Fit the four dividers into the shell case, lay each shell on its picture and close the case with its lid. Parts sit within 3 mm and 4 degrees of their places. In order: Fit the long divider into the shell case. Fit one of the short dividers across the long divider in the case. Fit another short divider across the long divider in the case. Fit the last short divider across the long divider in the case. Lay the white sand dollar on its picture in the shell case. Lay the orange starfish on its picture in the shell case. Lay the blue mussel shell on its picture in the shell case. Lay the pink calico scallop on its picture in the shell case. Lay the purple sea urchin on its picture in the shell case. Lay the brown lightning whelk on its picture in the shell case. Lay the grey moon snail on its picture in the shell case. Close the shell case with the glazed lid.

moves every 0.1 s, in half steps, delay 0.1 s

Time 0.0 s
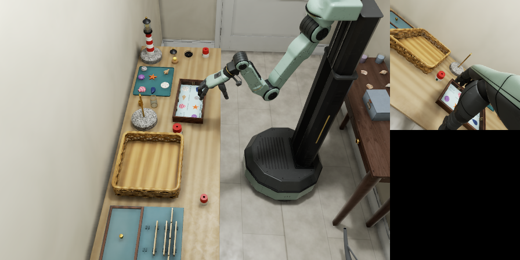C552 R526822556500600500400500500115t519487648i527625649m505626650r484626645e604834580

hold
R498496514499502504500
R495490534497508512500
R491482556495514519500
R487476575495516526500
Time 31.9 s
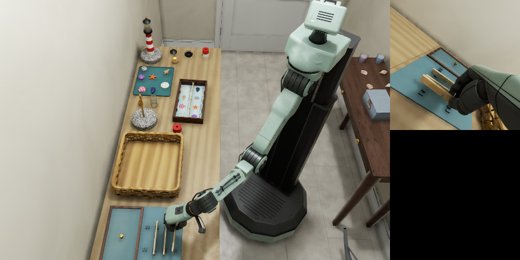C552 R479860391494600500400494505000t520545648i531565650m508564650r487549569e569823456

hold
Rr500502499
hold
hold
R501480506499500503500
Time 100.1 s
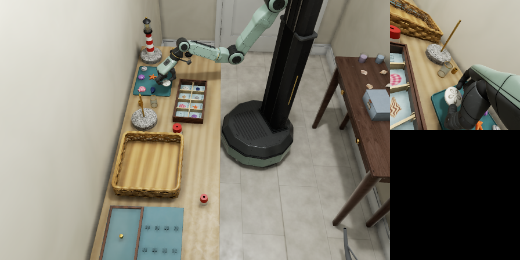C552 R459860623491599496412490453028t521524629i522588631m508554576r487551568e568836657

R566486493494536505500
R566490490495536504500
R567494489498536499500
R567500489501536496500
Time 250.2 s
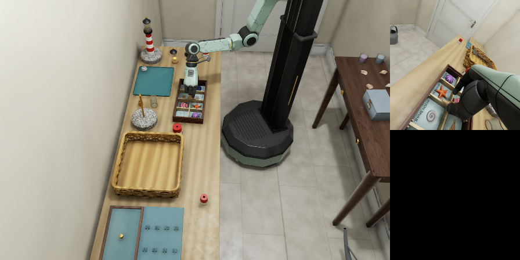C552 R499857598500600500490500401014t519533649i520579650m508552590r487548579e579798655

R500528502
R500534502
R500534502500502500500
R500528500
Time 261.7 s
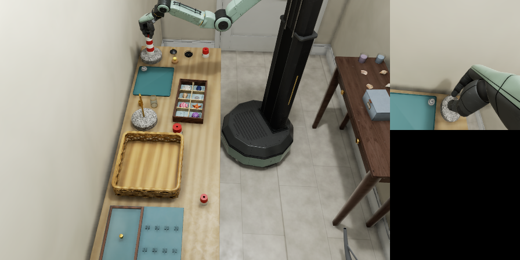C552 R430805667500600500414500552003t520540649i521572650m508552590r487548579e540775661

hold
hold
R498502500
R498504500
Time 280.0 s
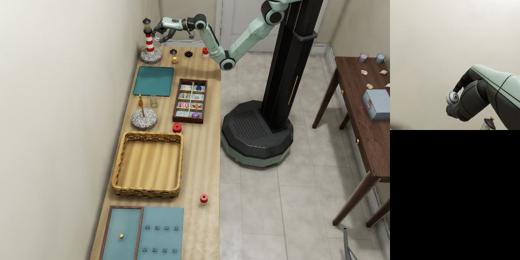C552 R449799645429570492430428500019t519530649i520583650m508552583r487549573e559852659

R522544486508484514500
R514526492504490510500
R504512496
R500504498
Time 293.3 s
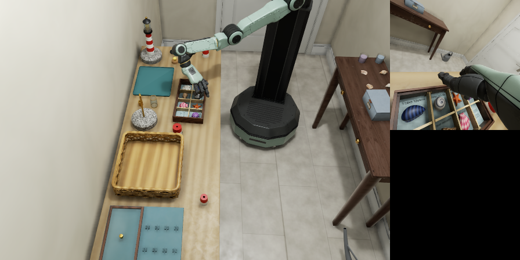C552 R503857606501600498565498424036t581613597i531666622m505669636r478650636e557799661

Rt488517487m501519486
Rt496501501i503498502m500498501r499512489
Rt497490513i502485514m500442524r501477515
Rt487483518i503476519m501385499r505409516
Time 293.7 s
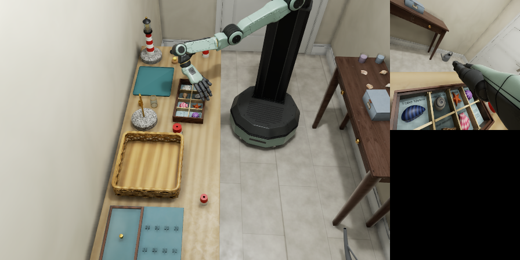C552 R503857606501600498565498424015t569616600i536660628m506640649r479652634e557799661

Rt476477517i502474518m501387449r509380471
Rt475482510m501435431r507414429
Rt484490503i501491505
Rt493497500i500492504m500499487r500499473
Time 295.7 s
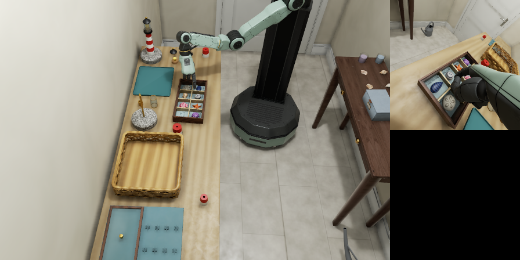C552 R492857631496598521518522404000t541593614i537632645m507548577r487545571e562818673

hold
R500520500
R500538500
R501546502
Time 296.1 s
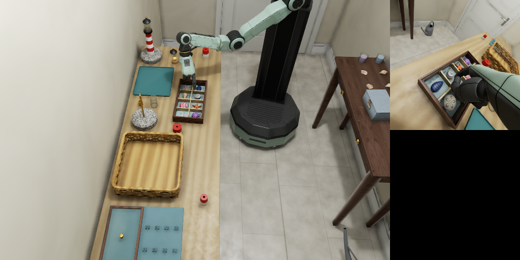C552 R492861631496598521519522404000t541593614i537632645m507548577r487545571e563819673

R501542502500502500500
R501532502
R500518500
R500510500
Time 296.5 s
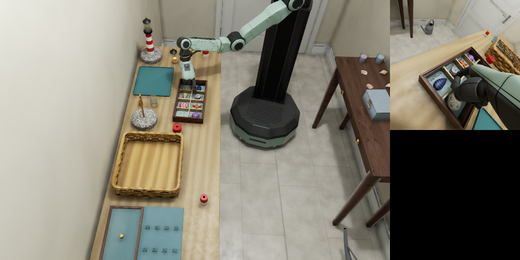C552 R492868631496598521518522404000t541593614i537632645m507548577r487545571e564821673

hold
R503500498
hold
R505500496
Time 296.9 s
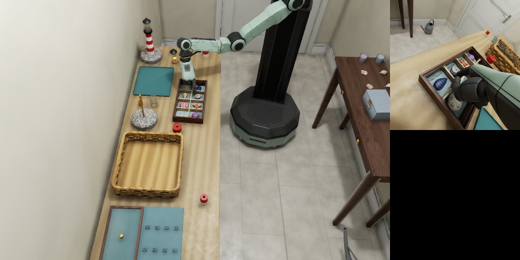C552 R493868630496598521518522404000t541593614i537632645m507548577r487545571e564822673

hold
R503500500
R501498502
R500488500
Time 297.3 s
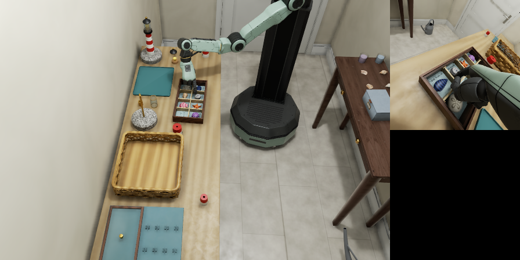C552 R493868630496598521518522404000t541593614i537632645m507548577r487545571e565822673

R498474501
R499452498
R500442490
R498462458
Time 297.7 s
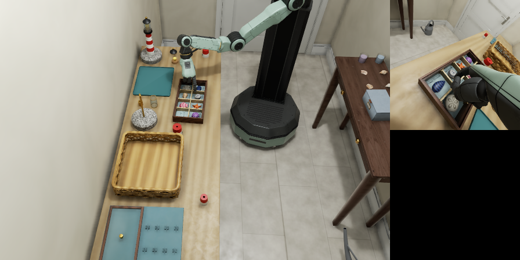C552 R493858628496598521518522404000t541593614i537632645m507548577r487545571e563819672

R494490431
R493504432
R495504451
R499502476
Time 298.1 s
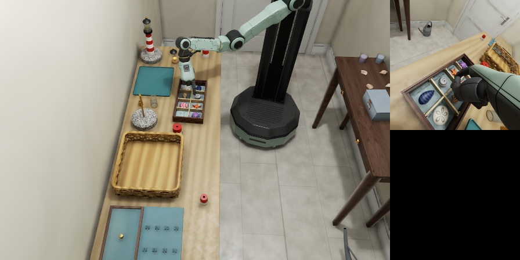C552 R492858616497598522518522404000t541593614i537632645m507548577r487545571e561811665

hold
hold
hold
hold
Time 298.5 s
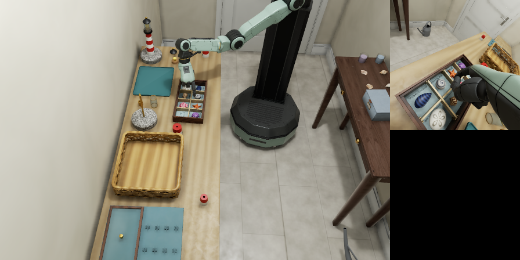C552 R492858615496598522518522404000t541593614i537632645m507548577r487545571e561811664

hold
R500502520500500503500
R502504544498500504500
R502508564498500504500
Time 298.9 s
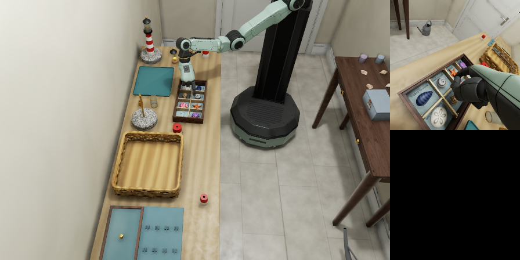C552 R492858620494598521518521404000t541593614i537632645m507548577r487545571e562815667

R501510570498498504500
R501526550
R502540522500500500500
R501546504
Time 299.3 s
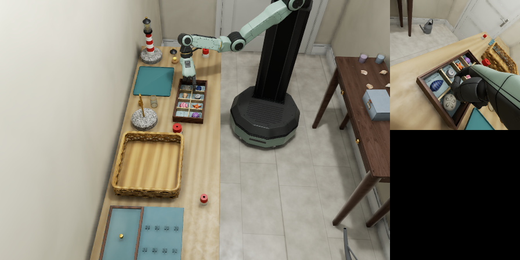C552 R492865631492598519518521404000t541593614i537632645m507548577r487545571e565823674

R500540500501500502500
R500528500
R501518502
R500510500
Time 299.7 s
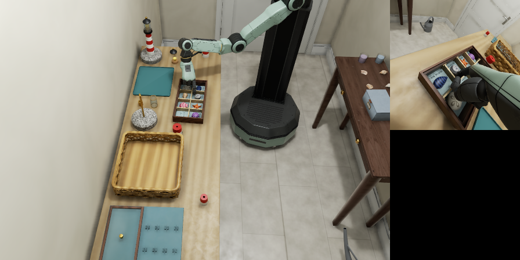C552 R492871631492598520518521404000t541593614i537632645m507548577r487545571e566824674

hold
R503500498
hold
R505500496
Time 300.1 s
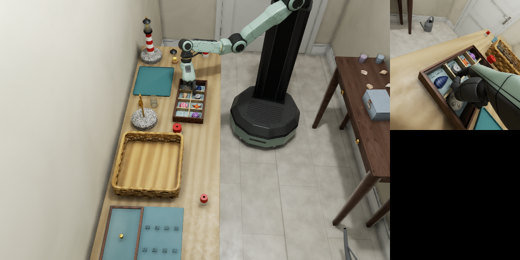C552 R492871631492598520518521404000t541593614i537632645m507548577r487545571e567825674

R503500498
hold
R501498502
R501486502
R500472500
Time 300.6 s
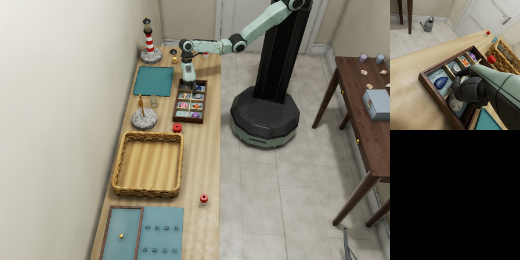C552 R493870630492598520518521404000t541593614i537632645m507548577r487545571e567825674

R498452497
R499440488
R499456457
R499480430
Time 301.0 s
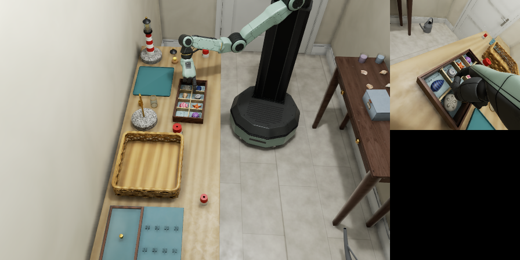C552 R492860628491598520518521404000t541593614i537632645m507548577r487545571e564821671

R497492434
R497496454
R500498477
R501498494
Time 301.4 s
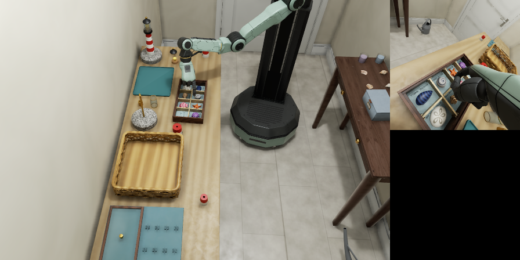C552 R492858616492598520518521404000t541593614i537632645m507548577r487545571e563815665

hold
hold
R500502500
hold
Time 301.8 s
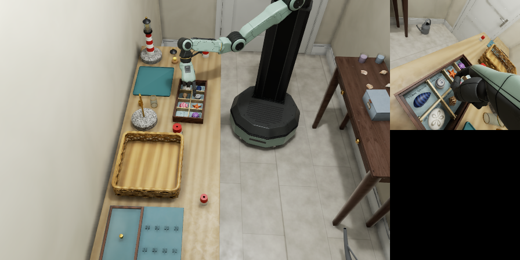C552 R492858615492598520518521404000t541593614i537632645m507548577r487545571e563815665

hold
R501482502497504502500
R505464503492508506500
R509454505487512510500
R512452509483516514500
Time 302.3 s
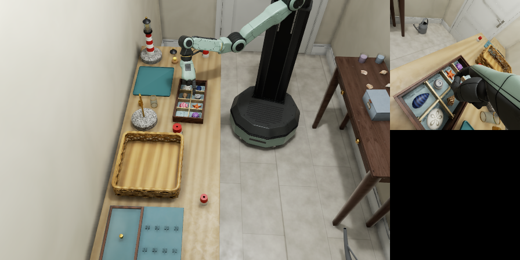C552 R492852616489598516513518402000t541593614i537632645m507548577r487545571e565820667

R513450510480520516500
R515448509478522517500
R515446509478522517500
R516446510478522517500
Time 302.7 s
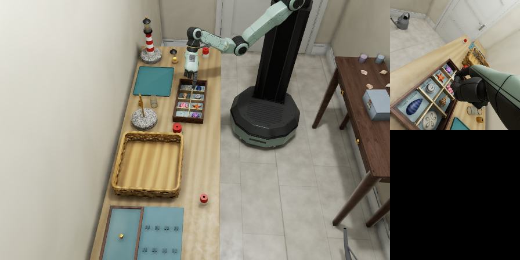C552 R495841617478597503496502400000t541593614i537632645m507548577r487545571e572831672

R516446510478522517500
R515450509477522516500
R515454509475522514500
R515456509474522515500
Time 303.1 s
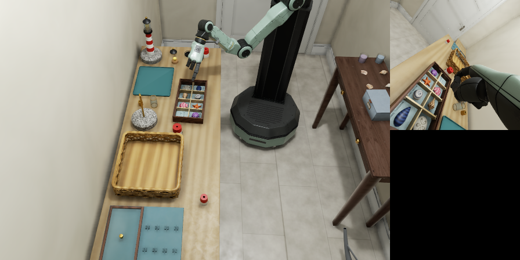C552 R498829619465593491480483403000t541593614i537632645m507548577r487545571e579839676

R515458509473520514500
R515460509473520514500
R512462509473520514500
R513466507471520512500
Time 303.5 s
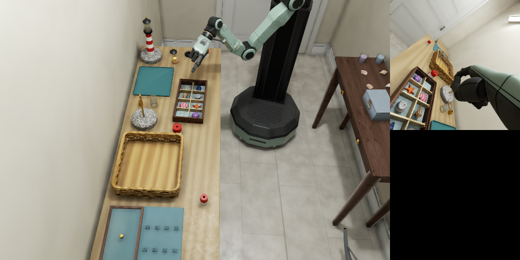C552 R501818620451584477467458415000t541593614i537632645m507548577r487545571e587846680

R515468509470520511500
R515468509470518511500
R512470509471518512500
R513472507471518512500
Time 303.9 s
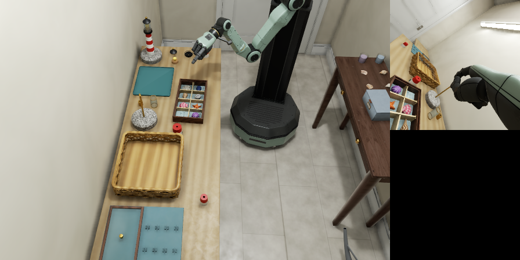C552 R503811622442575468461440430000t541593614i537632645m507548577r487545571e597852683

R512476506475516510500
R508482504481512508500
R504492502489506506500
hold
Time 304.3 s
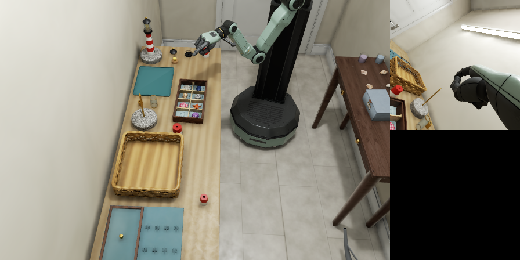C552 R505805623433565463459427446000t541593614i537632645m507548577r487545571e604856684

hold
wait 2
R500500500t500499500
Rt499489513i498498501m500498508
Rt495460532i496496503m500503533r500500502
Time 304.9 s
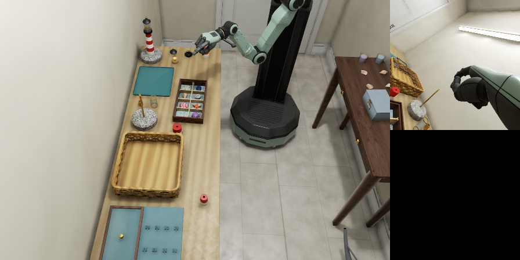C552 R505805623433564463459426446000t541591617i537632645m507548579r487545571e604856684

Rt488428536i495492505m500532562r500501505
Rt484421522i495493504m501569560r500501505
Rt483435504i497497502m501565535r500502505
Rt489461495m501540508r500502504
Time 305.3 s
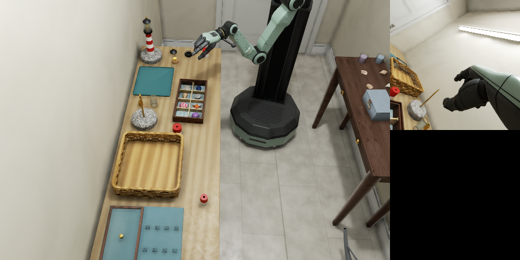C552 R505805623433564463459426446090t525506652i531624650m507606650r487547577e604856684

Rm501520500
hold
hold
B503500503
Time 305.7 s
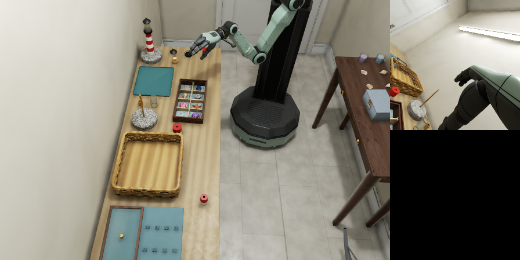C552 R505805623433564463459426446115t520487647i531625649m508625650r487548579e604856684

B509500508
B517500516
B524501524
R501502494 B531501531
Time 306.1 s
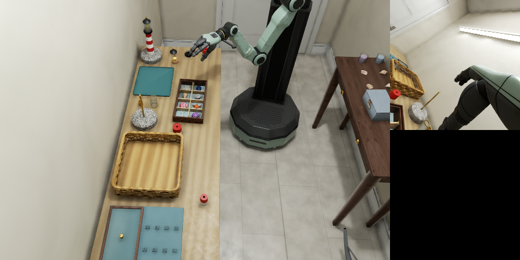C552 R507805611435564460462426445115t520487647i530625649m508626650r487548579e603856676

R504502495 B538501535
R502502496 B544502539
B548502545
B553503548
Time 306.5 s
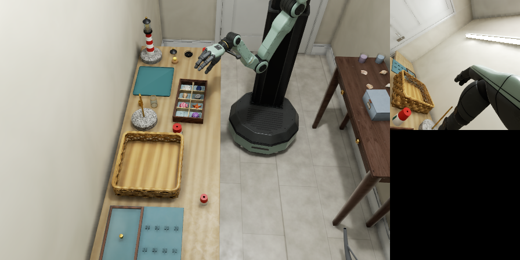C552 R516805576440564452468426441115t520487647i530625649m508626650r487548579e604856652

B557503551
B559503552
B561503554
B562504555
